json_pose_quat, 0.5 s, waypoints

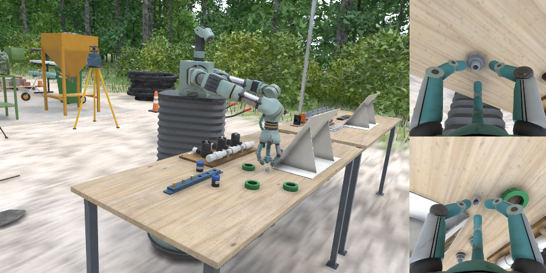R 457 -619 45, 0 0 -100, -85 53 0, 30, tips 0 -23 147, 20 11 146, -20 11 147. L 489 3 62, 0 0 -100, 54 -84 0, 48, tips 0 32 146, 28 -16 146, -27 -16 146. Base. Camera 352 -2026 484, -13 96 -24, 99 14 6
{"right": {"position": [0.457, -0.619, 0.045], "rotation": [0.001, -0.486, 0.874, 0.000], "gripper": 0.030, "thumb": [0.000, -0.023, 0.147], "index": [0.020, 0.011, 0.146], "middle": [-0.020, 0.011, 0.147]}, "left": {"position": [0.489, 0.003, 0.062], "rotation": [0.001, -0.959, -0.283, 0.000], "gripper": 0.048, "thumb": [0.000, 0.032, 0.146], "index": [0.028, -0.016, 0.146], "middle": [-0.027, -0.016, 0.146]}, "base": [0.000, 0.000, 0.000]}

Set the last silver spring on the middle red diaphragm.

{"right": {"position": [0.459, -0.619, 0.026], "rotation": [0.001, -0.486, 0.874, -0.001], "index": [0.020, 0.011, 0.147]}, "left": {"position": [0.488, 0.009, 0.036]}}
